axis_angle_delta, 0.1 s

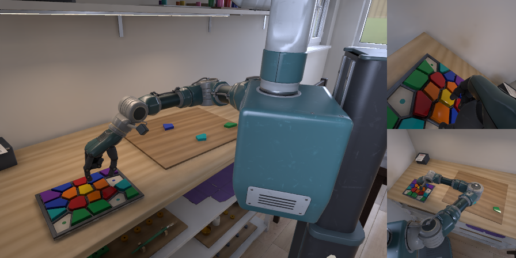R 516 -51 51, 8 11 -99, 59 80 13, 30, tips 15 16 125, 15 78 125, 7 43 74, -10 40 65, -22 39 59. Base. Camera 87 480 503, 23 -88 -42, -96 -27 2

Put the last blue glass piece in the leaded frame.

position: -0.4 -3.7 1.6; rotation: -0.23 0.22 -0.95 1.6; gripper: 3.7; thumb: 0.0 -0.5 0.0; index: 0.0 0.5 0.0; middle: 0.0 0.0 -0.1; ring: 0.0 0.0 0.0; little: 0.1 0.0 0.1
base: 0.0 0.0 0.0
